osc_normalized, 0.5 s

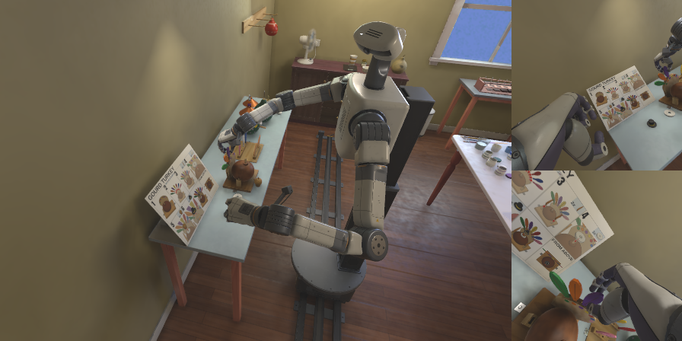R 632 -70 915, -2 -26 -96, 100 -5 -1, 19, tips 15 30 125, 25 63 126, 6 63 125, -10 41 58, -22 40 52. L 470 441 1026, 22 -41 -88, -91 25 -34, 13, tips 17 -27 106, 18 -66 108, 7 -44 74, -10 -41 66, -21 -39 60. Base. Camera 349 1048 1708, 9 -77 -63, -99 -15 4

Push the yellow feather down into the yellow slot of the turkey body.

[0.040, -0.079, 0.316, 0.000, 0.000, 0.000, 0.53, 0.000, 0.018, 0.001, 0.000, 0.000, 0.000, 0.000, 0.000, 0.000, 0.001, -0.001, 0.007, -0.003, 0.002, 0.022, 0.000, 0.000, 0.000, 0.000, 0.000, 0.000, 0.73, 0.000, 0.000, 0.000, 0.000, 0.000, 0.000, 0.000, 0.000, 0.000, 0.000, 0.000, 0.000, 0.000, 0.000, 0.000, 0.000, 0.000, 0.000]
